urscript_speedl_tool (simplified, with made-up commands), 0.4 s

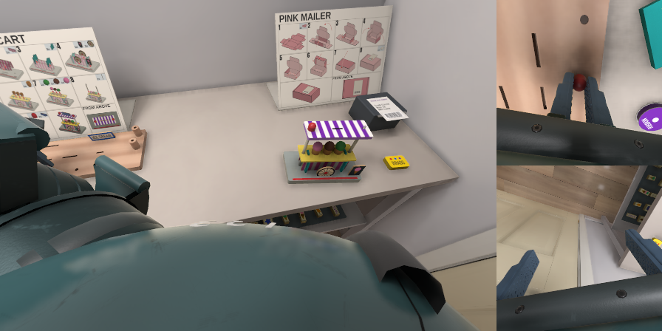R 442 135 14, 0 100 0, -67 0 74, 110. L -557 436 327, 0 100 1, -1 1 -100, 16. Base. Head 31 53. Camera 1277, 0 80 61, 100 0 0

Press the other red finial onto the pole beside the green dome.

right: speedl(in_tool([0.000, 0.000, 0.000, 0.00, 0.00, 0.00]), a=5)
right: rq_move(0)
left: speedl(in_tool([0.180, -0.009, -0.084, 0.00, 0.00, 0.00]), a=5)
left: rq_move(255)
set_base([0.000, 0.000, 0.000])
set_head([0.00, 0.00])
